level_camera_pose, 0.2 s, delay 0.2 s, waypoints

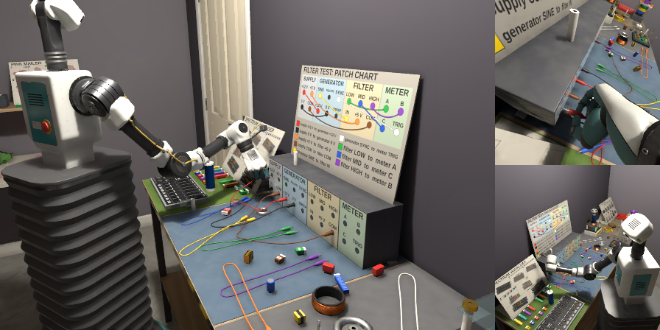R 49 540 1429, 22 94 27, 40 17 -90, 1, tips 18 35 106, 19 56 108, 7 45 62, -10 43 56, -22 42 50. Base. Camera 637, -1 32 95, 100 3 0
R512635607522594527540517410001t500500500i500500500m500500500r500500500l500500500 B500500500

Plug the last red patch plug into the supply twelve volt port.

R513635608521594528540518410000t501509496i501491495m500500501
